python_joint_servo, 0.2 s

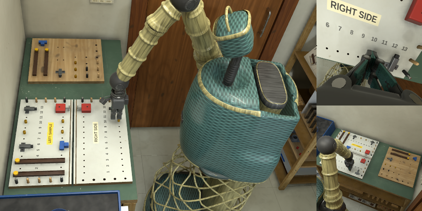R joints 158 -14 18 133 15 -23 -1, 503 -47 59, 0 0 -100, 15 -99 0, 0. Torso joints 579. Base. Camera 479 1203 1472, -9 -69 -72, -99 -1 14
arm.servo_j([2.760, -0.240, 0.309, 2.320, 0.258, -0.396, -0.011])
arm.gripper.move(0.000)
torso.move(0.579)
base.move(0.000, 0.000, 0.000)

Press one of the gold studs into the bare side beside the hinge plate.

arm.servo_j([2.750, -0.241, 0.308, 2.320, 0.258, -0.387, -0.012])
